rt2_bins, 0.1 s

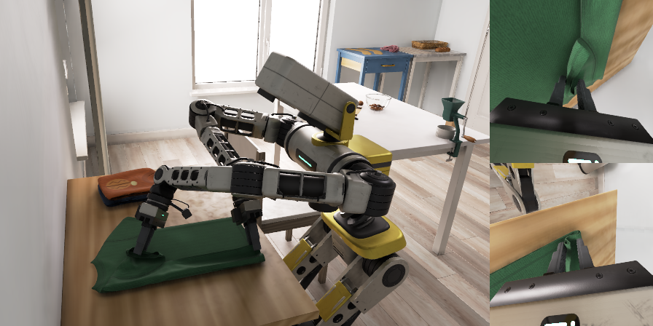R 274 49 29, 0 67 -75, 0 75 67, 22. L 577 -28 32, 47 43 -77, 38 69 61, 22. Base. Camera 659 933 710, -33 -85 -41, -94 35 3

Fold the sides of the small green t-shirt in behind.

0 128 129 129 128 128 128 190 128 129 129 128 128 128 189 128 128 128
